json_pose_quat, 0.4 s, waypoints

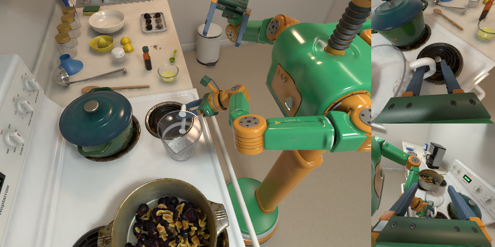R 272 -150 373, 45 84 -31, 89 -40 22, 80. L 386 -149 85, 71 -36 -61, -51 -86 -8, 40. Camera 469 374 716, -11 -59 -80, -98 19 -1
{"right": {"position": [0.272, -0.150, 0.373], "rotation": [0.239, -0.640, -0.493, -0.538], "gripper": 0.080}, "left": {"position": [0.386, -0.149, 0.085], "rotation": [0.083, 0.859, -0.256, 0.435], "gripper": 0.040}}

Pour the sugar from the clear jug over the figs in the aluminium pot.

{"right": {"rotation": [0.239, -0.640, -0.494, -0.538]}, "left": {"position": [0.387, -0.149, 0.085], "gripper": 0.000}}
